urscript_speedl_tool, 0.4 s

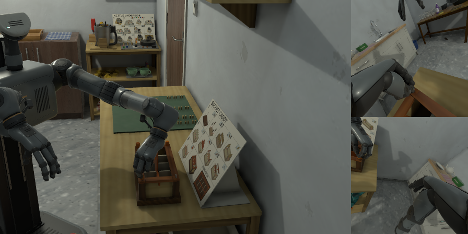R -387 606 996, 0 100 0, 87 0 -50, 96, tips 17 -13 122, 29 106 123, 6 107 125, -18 107 121. L -108 742 1195, -17 98 1, 38 6 92, 1, tips 17 -40 122, 24 -53 124, 6 -63 126, -13 -41 61. Base. Camera 879, 1 40 92, 100 -2 0

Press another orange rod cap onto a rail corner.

speedl(in_tool([0.000, 0.000, 0.000, 0.00, 0.00, 0.00]), a=5) # right
rq_move(0) # right
set_thumb([0.000, 0.000, 0.000]) # right
set_index([0.000, 0.000, 0.000]) # right
set_middle([0.000, 0.000, 0.000]) # right
set_ring([0.000, 0.000, 0.000]) # right
speedl(in_tool([0.001, 0.000, 0.000, 0.00, 0.00, 0.00]), a=5) # left
rq_move(255) # left
set_thumb([0.001, 0.002, 0.002]) # left
set_index([0.000, 0.000, 0.000]) # left
set_middle([0.000, 0.000, 0.000]) # left
set_ring([0.000, 0.000, 0.000]) # left
set_base([0.000, 0.000, 0.000])
